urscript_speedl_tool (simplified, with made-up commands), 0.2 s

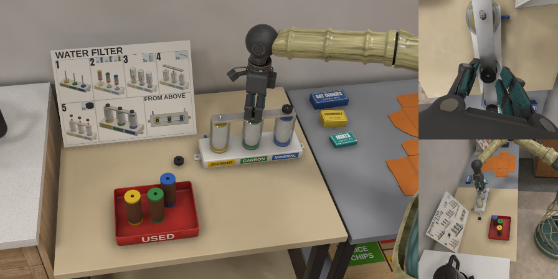R 153 954 1113, 0 100 -1, 21 1 98, 46. Camera 1132, 2 70 72, 100 -2 0

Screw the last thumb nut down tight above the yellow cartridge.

speedl(in_tool([0.001, -0.001, -0.061, -0.04, -0.01, -0.09]), a=5)
rq_move(151)
